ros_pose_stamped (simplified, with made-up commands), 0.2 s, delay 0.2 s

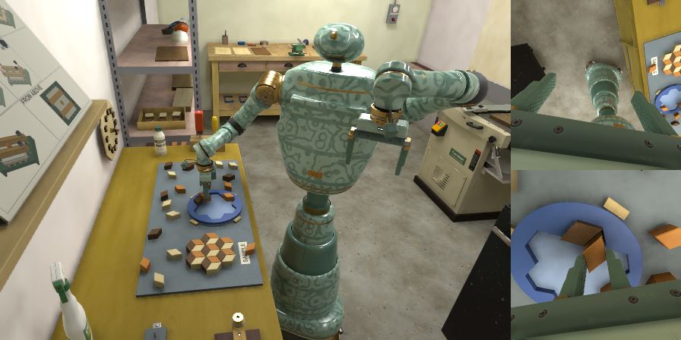R 238 -434 67, 0 0 -100, -86 -51 0, 29. L 481 200 502, 0 0 -100, 0 -100 0, 110. Base. Camera 1299 205 935, -80 -31 -52, -39 92 4
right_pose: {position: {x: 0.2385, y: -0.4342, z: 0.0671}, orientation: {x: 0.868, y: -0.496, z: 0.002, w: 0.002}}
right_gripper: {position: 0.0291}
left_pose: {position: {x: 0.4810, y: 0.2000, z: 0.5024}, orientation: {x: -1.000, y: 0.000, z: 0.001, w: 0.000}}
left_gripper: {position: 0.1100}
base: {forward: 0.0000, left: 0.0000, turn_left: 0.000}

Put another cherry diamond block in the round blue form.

right_pose: {position: {x: 0.2389, y: -0.4394, z: 0.0567}, orientation: {x: 0.869, y: -0.495, z: 0.003, w: 0.002}}
right_gripper: {position: 0.0217}
left_pose: {position: {x: 0.4809, y: 0.2000, z: 0.5025}, orientation: {x: -1.000, y: 0.000, z: 0.001, w: 0.000}}
